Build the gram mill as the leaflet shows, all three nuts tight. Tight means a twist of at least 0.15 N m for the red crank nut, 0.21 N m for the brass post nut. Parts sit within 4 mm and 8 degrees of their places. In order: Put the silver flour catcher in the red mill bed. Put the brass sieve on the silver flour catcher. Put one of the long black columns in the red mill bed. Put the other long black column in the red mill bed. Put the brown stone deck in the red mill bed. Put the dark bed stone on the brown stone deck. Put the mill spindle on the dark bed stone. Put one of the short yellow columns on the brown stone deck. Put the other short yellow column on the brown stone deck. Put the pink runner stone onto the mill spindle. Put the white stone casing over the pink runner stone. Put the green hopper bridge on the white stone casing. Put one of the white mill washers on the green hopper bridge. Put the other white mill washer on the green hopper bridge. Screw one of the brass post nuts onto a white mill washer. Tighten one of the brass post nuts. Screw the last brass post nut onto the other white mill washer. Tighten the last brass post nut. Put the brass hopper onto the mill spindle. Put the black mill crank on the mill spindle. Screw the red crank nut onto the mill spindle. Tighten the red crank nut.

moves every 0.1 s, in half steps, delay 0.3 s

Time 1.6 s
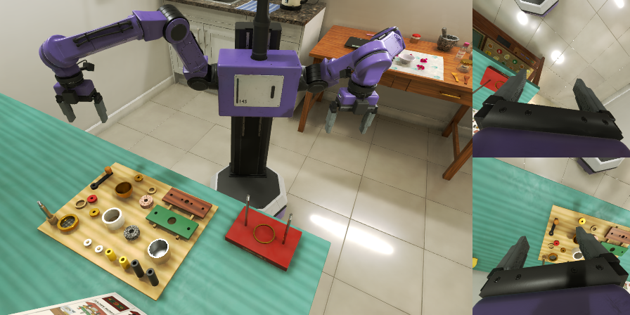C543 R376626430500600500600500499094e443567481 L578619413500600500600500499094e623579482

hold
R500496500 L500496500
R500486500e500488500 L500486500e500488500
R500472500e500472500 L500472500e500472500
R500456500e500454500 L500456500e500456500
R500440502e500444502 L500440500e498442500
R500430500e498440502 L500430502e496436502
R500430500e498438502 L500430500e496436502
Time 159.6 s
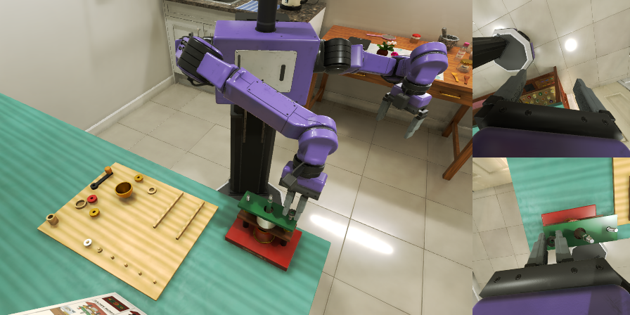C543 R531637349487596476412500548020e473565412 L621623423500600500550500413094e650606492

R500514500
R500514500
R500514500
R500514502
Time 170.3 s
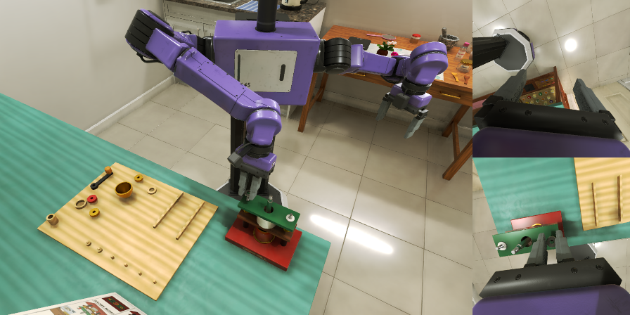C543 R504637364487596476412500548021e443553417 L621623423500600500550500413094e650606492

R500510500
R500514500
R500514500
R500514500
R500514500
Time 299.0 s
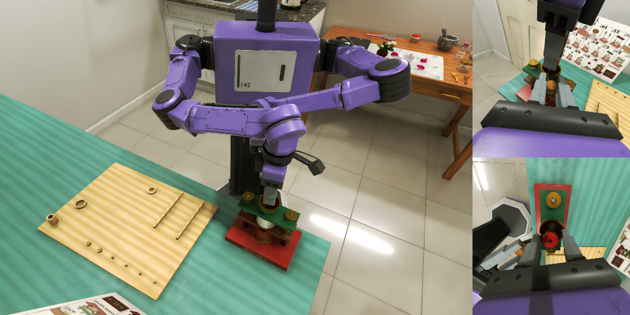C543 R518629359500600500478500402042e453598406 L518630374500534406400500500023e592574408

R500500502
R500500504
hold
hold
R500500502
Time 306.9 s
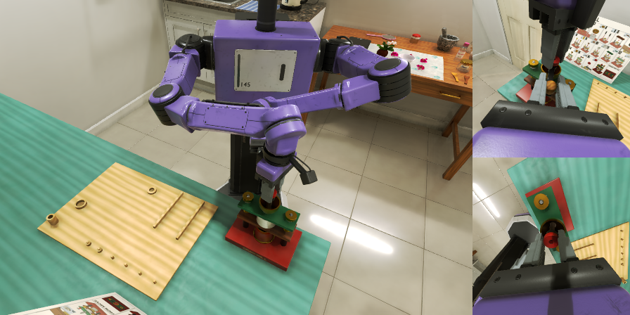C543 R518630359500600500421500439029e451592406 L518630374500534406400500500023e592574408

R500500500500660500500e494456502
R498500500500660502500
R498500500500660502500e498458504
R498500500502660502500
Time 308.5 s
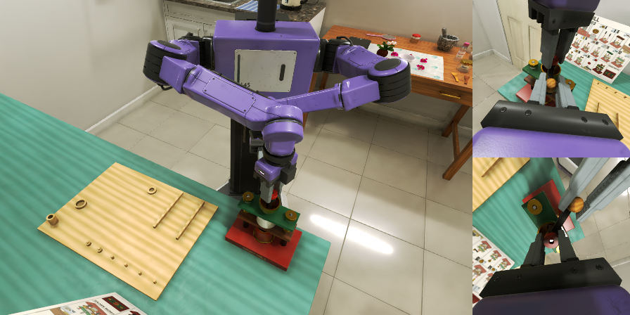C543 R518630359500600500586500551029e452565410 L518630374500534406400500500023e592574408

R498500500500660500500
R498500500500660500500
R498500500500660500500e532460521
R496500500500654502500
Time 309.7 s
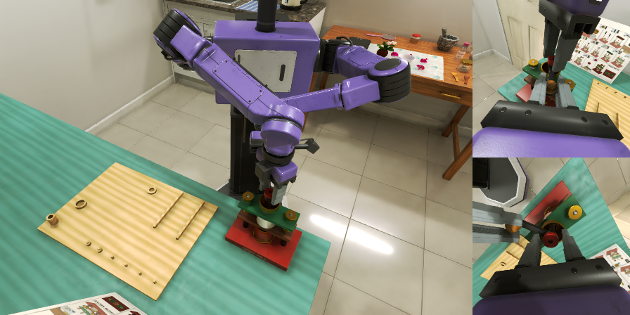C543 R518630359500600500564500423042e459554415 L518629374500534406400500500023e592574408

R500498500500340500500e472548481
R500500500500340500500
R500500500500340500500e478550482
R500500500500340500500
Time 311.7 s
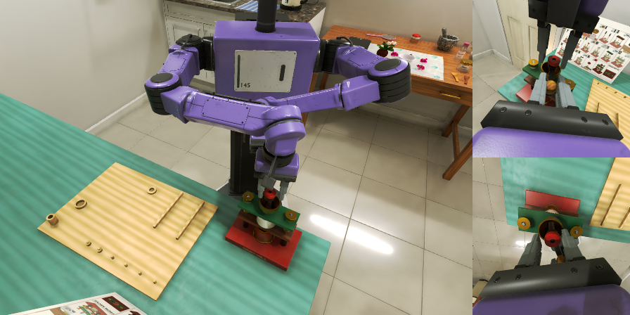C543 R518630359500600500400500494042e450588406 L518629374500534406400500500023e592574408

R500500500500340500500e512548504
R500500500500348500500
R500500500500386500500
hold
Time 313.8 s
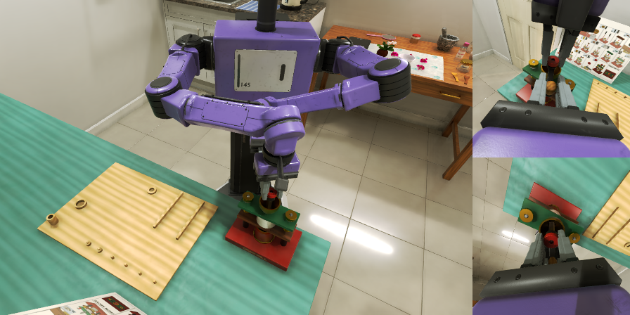C543 R518630359501600500400501505028e449586406 L518629374500534406400500500023e592574408

R498500500502660502500e506458504
R498500502502660502500
R498500502502660502500e508454508
R498500502502660502500
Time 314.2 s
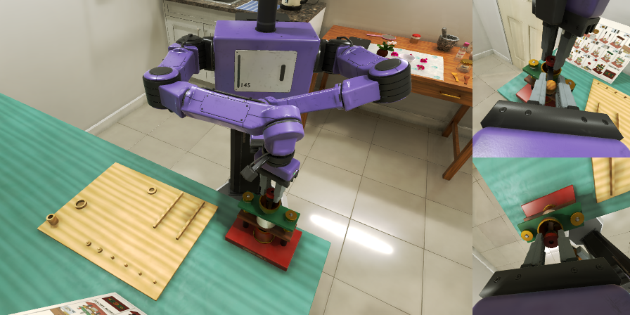C543 R519630359501600499435501576028e449579407 L518629374500534406400500500023e592574408

R498500502502660500500e510452510
R500500502502662500500
R500500502502662500500e514456512
R500500502502660500500
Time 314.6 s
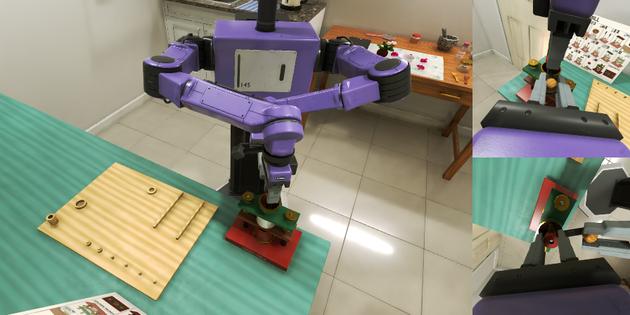C543 R518631359500600499511501599028e450572408 L518630374500534406400500500023e592574408

R500500502502660500500e516462512
R498500502502660500500
R498500502502660500500
R498500500500660500500e524456517
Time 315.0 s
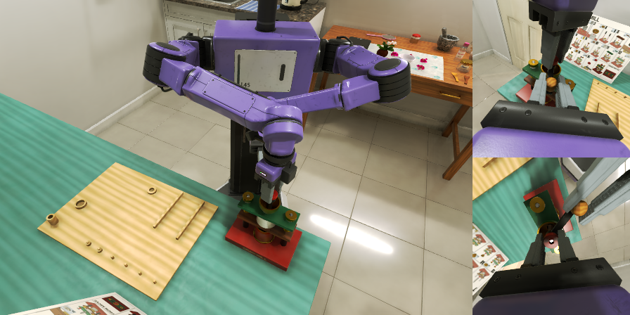C543 R518631359500600499581500559028e452565410 L518630374500534406400500500023e591574408

R498500500500660500500
R498500500500660500500
R496500500500660502500e534458521
R496500500502654502500
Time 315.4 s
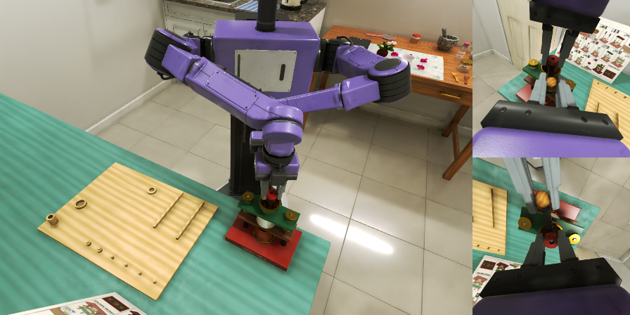C543 R518631359501600500598499482028e455559412 L518630374500534406400500500023e592574408

R496500500502616502500
R496500502502564502514
R498500502500486502500e498506496
R498500502500420502500
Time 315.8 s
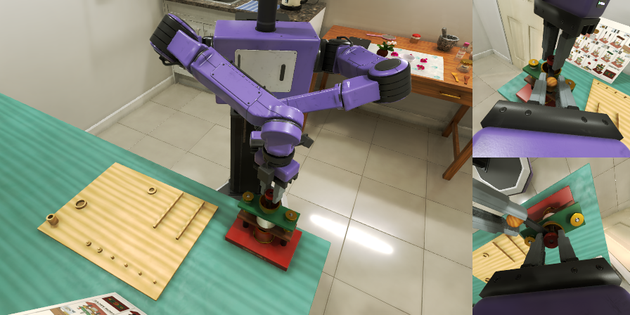C543 R519631359501600499555499417028e460553416 L518630374500534406400500500023e592574408

R500500502500374502500e472536481
R500500500500352500500
R500500500500344500500
R500500500500342500500e472546479
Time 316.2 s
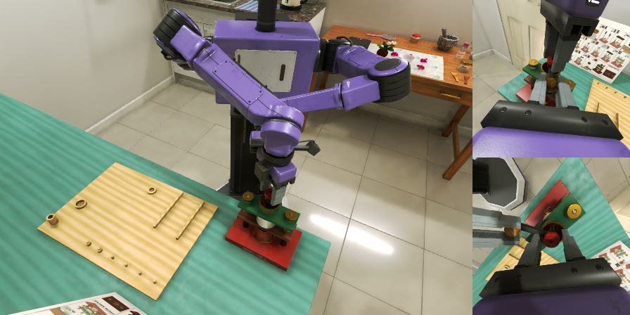C543 R518631359500600500551500414042e460553415 L518629374500534406400500500023e592574408

R500500500500340500500
R500500500500340500500e476550481
R500500500500340500500
R500500500498340500500e480548484
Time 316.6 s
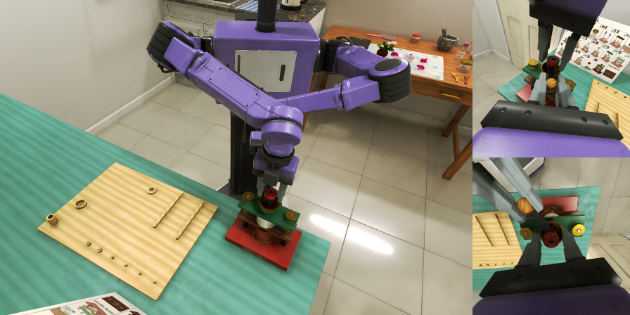C543 R518631360500600500599500483042e454561412 L518629374500534406400500500023e592574408

R500500500498340500500
R500500500498340500500e486550486
R498500500500342500500
R500500500500340500500e492550488
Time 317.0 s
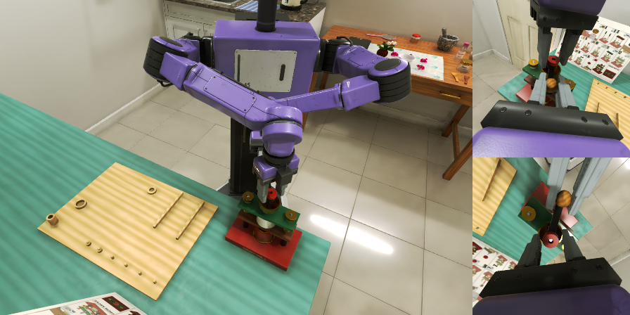C543 R518631359500600500586499552042e452566410 L518630374500534406400500500023e592574408

R500500500500340500500
R500500500500340500500e494548492
R498500500498340500500
R498500500498340500500e498552492
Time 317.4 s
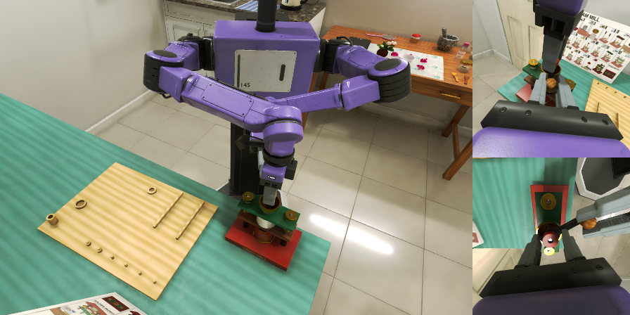C543 R518631360501600500511500599042e450574408 L518629374500534406400500500023e592574408

R500500500498340500500
R500500500500340500500e502550496
R500500500500340500500
R500500500500340500500e504548496
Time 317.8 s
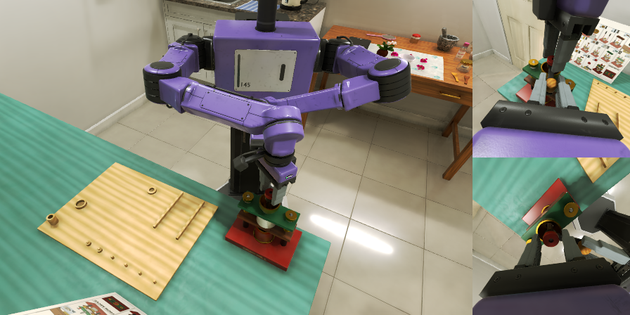C543 R518631360500600500435500576042e449581407 L518629374500534406400500500023e592574408

R500500500500340500500
R498500500498340500500e510548498
R500500500500340500500
R500500500500340500500e512546502
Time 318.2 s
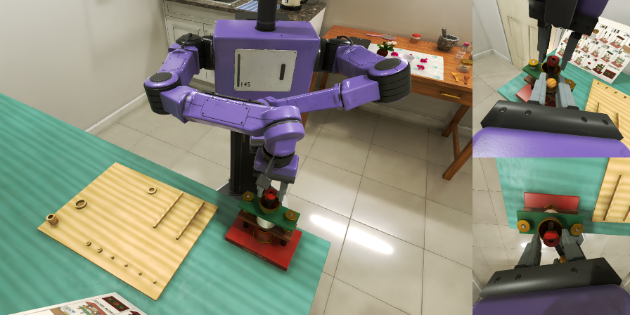C543 R518631360500600500400500504042e450588406 L518630374500534406400500500023e591574408

R500500500500340500500
R500500500500348500500e514544504
R500502500500386500500
R500502500
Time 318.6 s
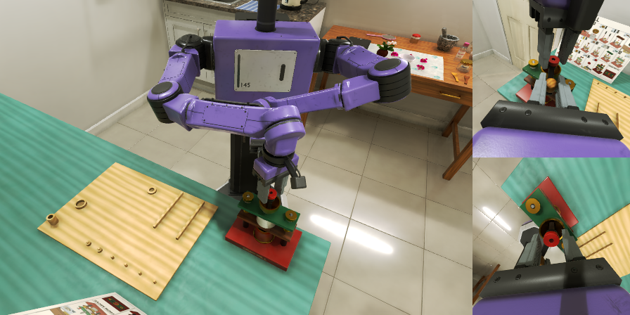C543 R518630359500600500429500430042e451594406 L518629374500534406400500500023e592574408

R500500500500468500500
hold
hold
R500500500
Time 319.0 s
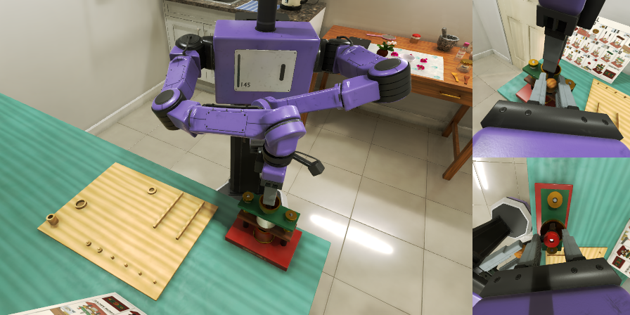C543 R518631359500600500478500402042e453598407 L518630374500534406400500500023e592574408

hold
R500500500500508500460
R500500500500546500460
R500500500500590500462e490476498
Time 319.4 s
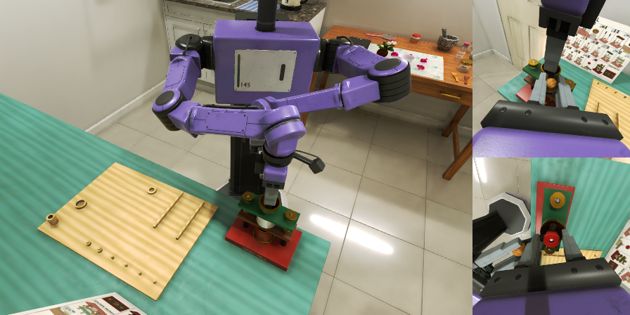C543 R518631359500600500482500402042e453598407 L518630374500534406400500500023e592574408

R500500502500628500500
R500500502500648500500e486462498
R500500500500656500500
R500500500500660500500e488458498
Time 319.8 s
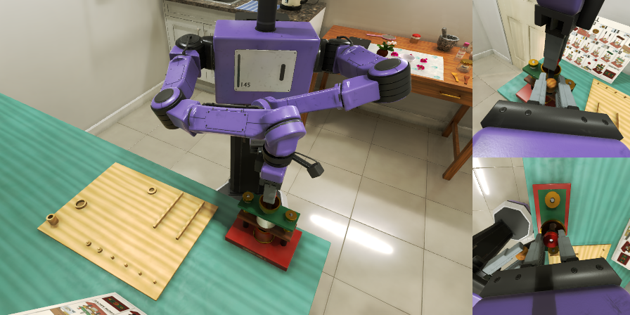C543 R518631359500600500451500413029e452596406 L518630374500534406400500500023e592574408

R500500500500660500500
R498500500500660500500e492458500
R498500500500660502500
R498500500500660502500e498460502
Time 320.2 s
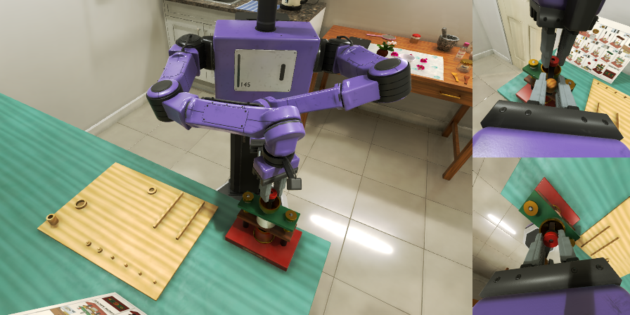C543 R518631360501600500403501475029e450589406 L518630374500534406400500500023e592574408

R498500500502662502500
R498500500502662502500
R498500500502662500500e500456506
R498500500502660500500
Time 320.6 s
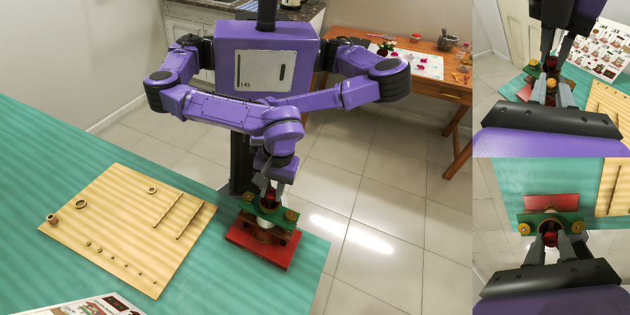C543 R518631359501600500410501544029e449584406 L518629374500534406400500500023e592574408

R498500502502660500500e506458506
R498500502502660500500
R500500502502660500500e512456508
R500500502502660500500
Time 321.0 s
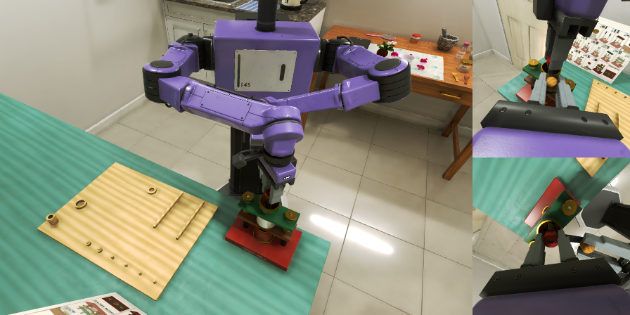C543 R518631359501600499481501598028e449576407 L518630374500534406400500500023e592574408

R500500502502660500500e516456510
R500500502502660500500
R500500502502660500500e518456514
R500500500502660500500
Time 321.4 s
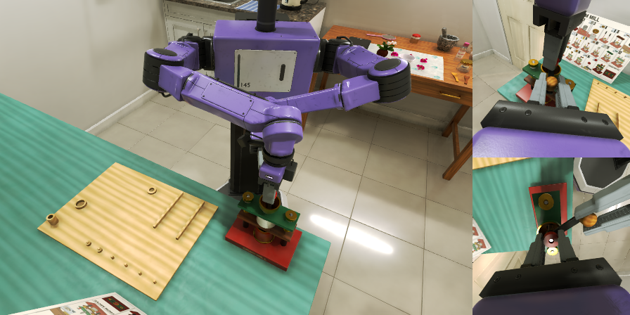C543 R518631359500600499550501586028e450571408 L518630374500534406400500500023e592574408

R498500500500660500500e520458516
R498500500500660500500
R498500500500660502500e526458517
R496500500500660502500
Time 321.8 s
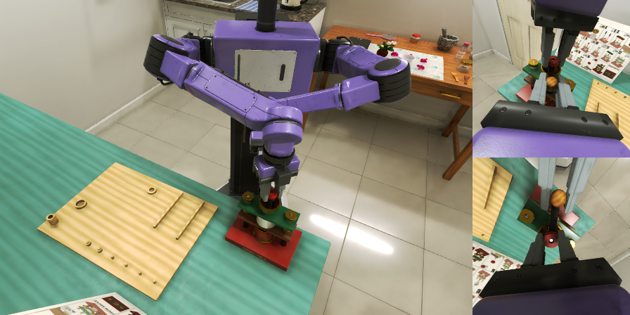C543 R518631359501600500599499513028e453562411 L518630374500534406400500500023e592574408

R496500500502660502500
R496500500502654502500e534462521
R496500500502616502500
R498500502500572502500
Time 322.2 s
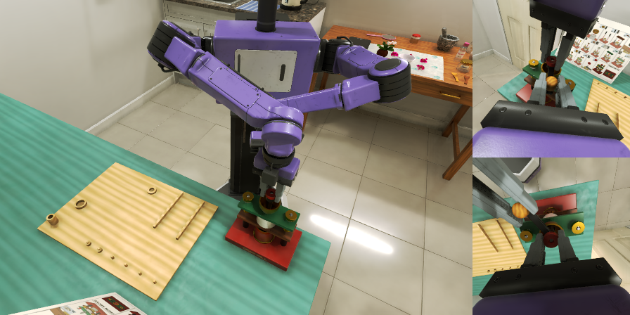C543 R519631359501600500577499436028e457556414 L518629374500534406400500500023e592574408

R498500502
hold
hold
hold
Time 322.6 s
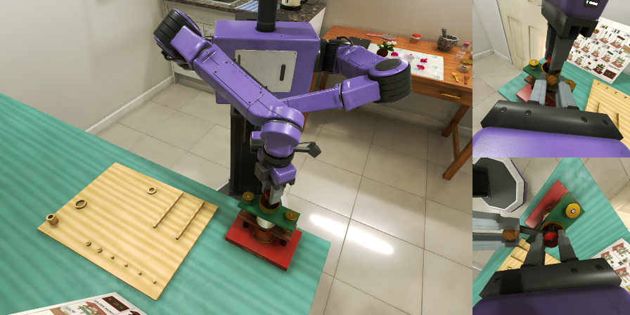C543 R518631359501600499537499407028e460552416 L518630374500534406400500500023e592574408

R498500502502500502514
hold
hold
hold
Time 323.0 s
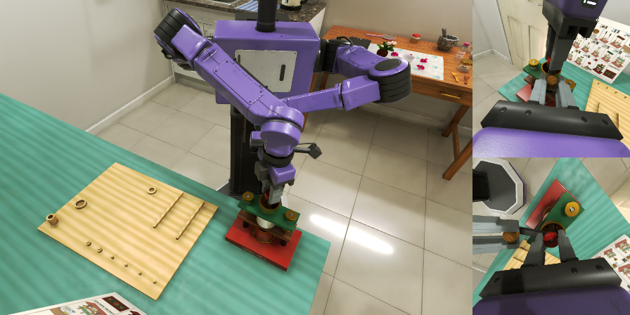C543 R518631359500600499536499407036e460552416 L518630374500534406400500500023e592574408

R502500500500494500500
R502500500500460500500
R502500500500418500500e482522486
R500498500500384500500
R500498500500366500500e468536481
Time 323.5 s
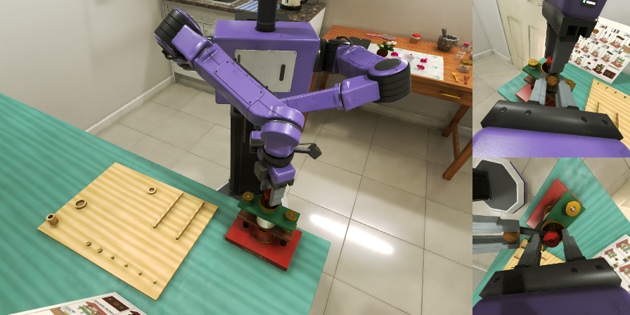C543 R518631359500600500537500407042e461552416 L518629374500534406400500500023e592574408

R498500500500360500500
R500500500500356500500
R500500500500356500500e474542483
R500500500500356500500
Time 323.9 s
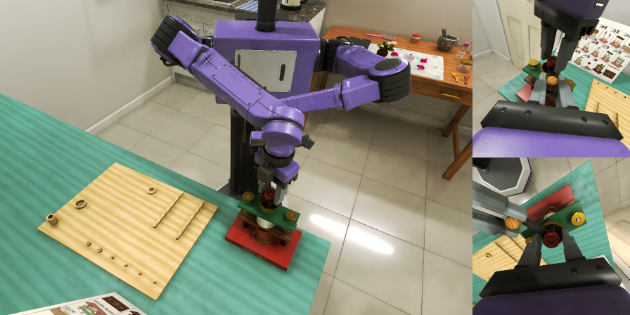C543 R518631359500600500580500440042e457557413 L518629374500534406400500500023e592574408

R500500500500356500500e476548483
R500500500500356500500
R500500500500356500500
R500500500500362500500e486542488
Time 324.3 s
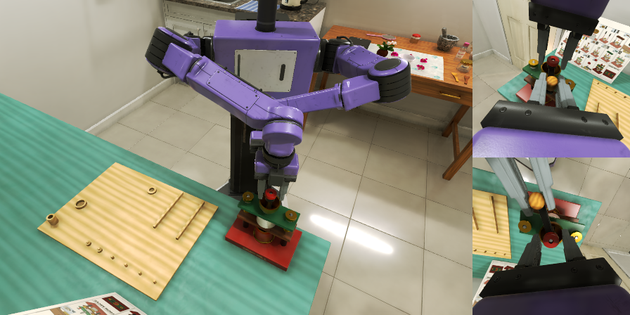C543 R518631359500600500600500510042e453563411 L518630374500534406400500500023e592574408

R500500500500396500500
R500500500500436500500
hold
hold
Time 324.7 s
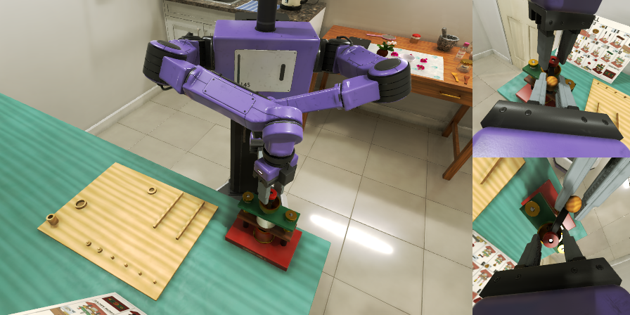C543 R518631359500600500568500573042e451569409 L518630374500534406400500500023e592574408

hold
hold
R500500500500532500460
R500500500500562500460
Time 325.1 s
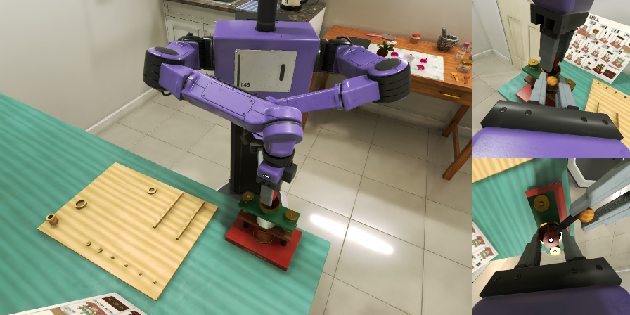C543 R518631359500600500552500585042e450570409 L518630374500534406400500500023e592574408

R500500500500590500469e508472508
R500500500500602500500
R500500500500606500500e510474508
R500500500500604500500
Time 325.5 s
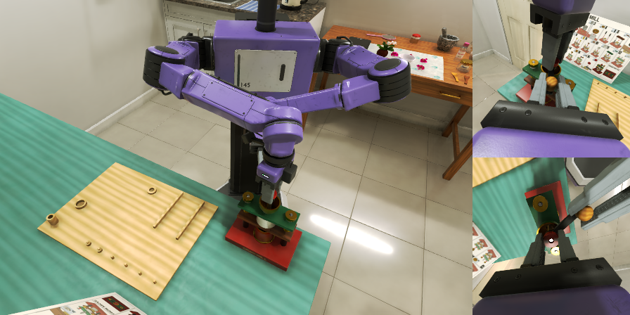C543 R518631359500600500565500576029e451568409 L518630374500534406400500500023e592574408

R500500500500588500500
R500500500500570500500
R500498500500552500500
R500498500500544500500
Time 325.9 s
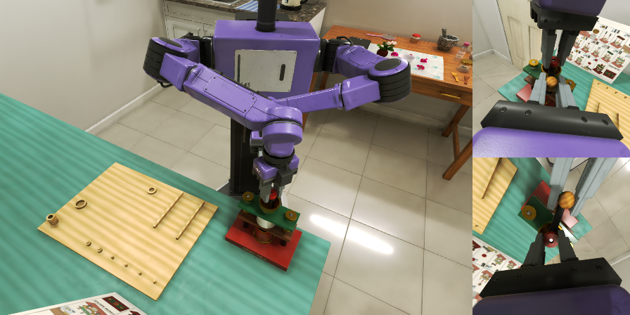C543 R518631359500600500592500539028e452565410 L518630374500534406400500499023e592574408

R500500500500500500500 L500500500
hold
hold
hold
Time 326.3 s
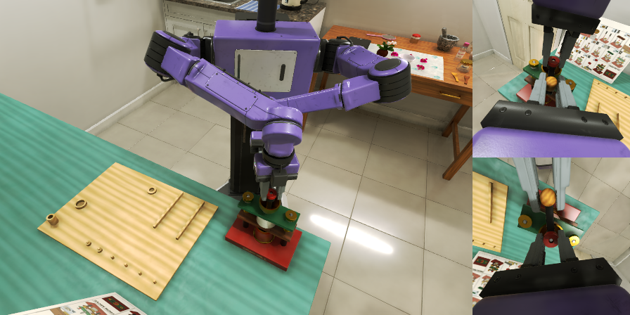C543 R518631359500600500600500505028e454561411 L518630374501534406400500499023e592574408

hold
L502500500500500500523
hold
L500498506
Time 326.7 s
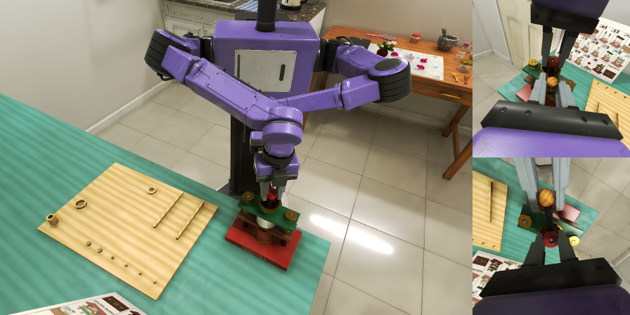C543 R518631359500600500599500512028e454562411 L518630374500534406400500500023e592574408

L501490526
L499480556
L500466592e472482503
L499456618e452452507
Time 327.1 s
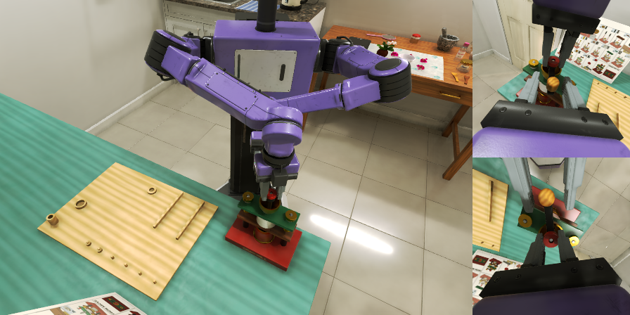C543 R518631359500600500599500513028e454562411 L518630374500534406400500500046e592574408

L499456616e436426517
L498462600e434418521
L499476566
L501488536500498498500
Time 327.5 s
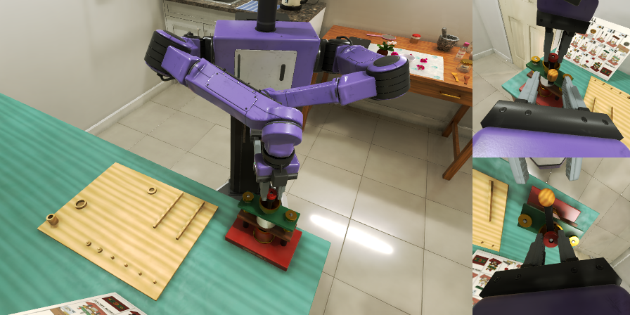C543 R518631359500600500599500513028e454562411 L518625387500535406400499500046e587569408

hold
hold
hold
hold
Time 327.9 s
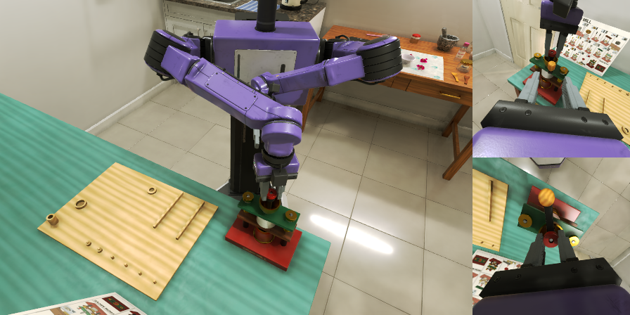C543 R518631359501600499599500513028e454562411 L518621397500534406400500500046e581561411

R500500502500500500514
R498500502
hold
R498500502500500500460
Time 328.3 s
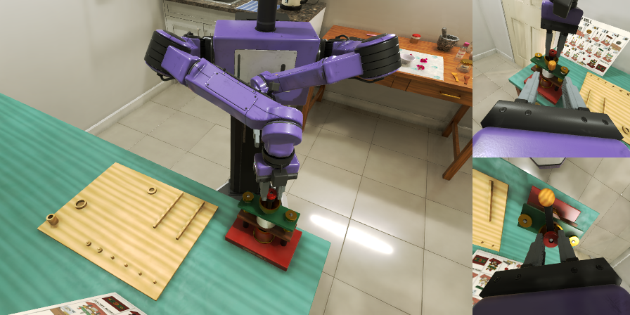C543 R518631359500600500599500513033e454562411 L518621397501534406400500499046e580561411

R500500502500500500460
R500500500500500500472
hold
R500500500500496500500
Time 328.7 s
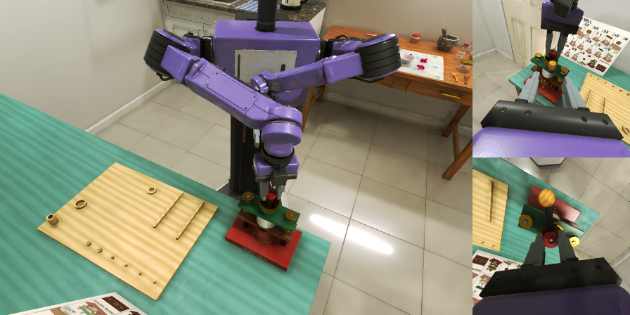C543 R518631360500600500599500513028e453561411 L518621397501534406400500499046e580561411

R502500500500476500500e494512496
R502500498500452500500
R500500498500432500500
R500500496500422500500e490530490
R500500496500418500500
R502500496500416500500
